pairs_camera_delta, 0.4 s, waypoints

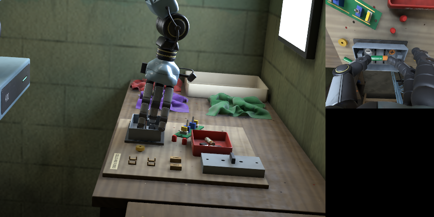R -28 18 1662, -20 94 26, -3 26 -97, 43, tips 0 -35 175, 30 95 176, 0 31 177, -30 95 176. Camera 1326, 7 -96 -26

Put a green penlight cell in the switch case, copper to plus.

position x=-1 y=+12 z=+2 rotation rx=+0.2 ry=+1.6 rz=+0.5 grip=-15 thumb thumb_x=+0 thumb_y=+15 thumb_z=-4 index index_x=+0 index_y=+0 index_z=+0 middle middle_x=+0 middle_y=-22 middle_z=-7 ring ring_x=+0 ring_y=+0 ring_z=+0
